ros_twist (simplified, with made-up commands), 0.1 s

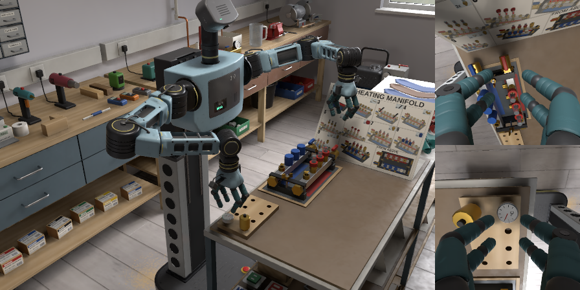R 335 -283 89, 1 2 -100, -100 2 -1, 33, tips 18 -25 131, 19 25 131, -19 25 131, -19 -25 131. L 463 280 231, 0 0 -100, 97 -26 0, 37, tips 19 27 131, 19 -27 131, -19 -26 131, -19 27 131. Base. Camera 996 -1211 889, -54 71 -46, 80 60 -2

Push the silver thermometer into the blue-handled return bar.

right_twist: {linear: {x: 0.000, y: 0.000, z: 0.000}, angular: {x: 0.00, y: 0.00, z: 0.00}}
right_gripper: {position: 0.034}
right_thumb: {thumb_x: 0.000, thumb_y: 0.000, thumb_z: 0.000}
right_index: {index_x: 0.000, index_y: 0.000, index_z: 0.000}
right_middle: {middle_x: 0.000, middle_y: 0.000, middle_z: 0.000}
right_ring: {ring_x: 0.000, ring_y: 0.000, ring_z: 0.000}
left_twist: {linear: {x: 0.000, y: 0.000, z: 0.000}, angular: {x: 0.00, y: 0.00, z: 0.00}}
left_gripper: {position: 0.037}
left_thumb: {thumb_x: 0.000, thumb_y: 0.000, thumb_z: 0.000}
left_index: {index_x: 0.000, index_y: 0.000, index_z: 0.000}
left_middle: {middle_x: 0.000, middle_y: 0.000, middle_z: 0.000}
left_ring: {ring_x: 0.000, ring_y: 0.000, ring_z: 0.000}
cmd_vel: {linear: {x: 0.000, y: 0.000}, angular: {z: 0.00}}
